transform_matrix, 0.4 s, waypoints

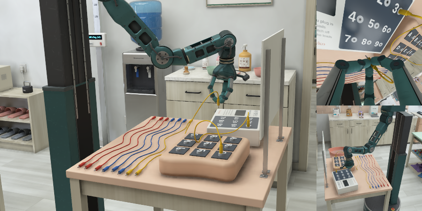R 488 147 156, -8 -47 -88, -1 -88 47, 3, tips 0 -5 147, 10 6 150, -10 6 150. Base. Camera 912 -1449 552, -39 89 -24, 92 39 -4
matrix: 0.996 -0.014 -0.085 0.488 -0.052 -0.884 -0.465 0.147 -0.069 0.468 -0.881 0.156; gripper: 0.003; thumb: 0.000 -0.005 0.147; index: 0.010 0.006 0.150; middle: -0.010 0.006 0.150
base: 0.000 0.000 0.000

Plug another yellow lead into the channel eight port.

matrix: 0.999 -0.029 -0.038 0.502 -0.047 -0.777 -0.627 0.129 -0.011 0.628 -0.778 0.128; gripper: 0.000; index: -0.001 -0.001 0.143; middle: 0.001 -0.001 0.143
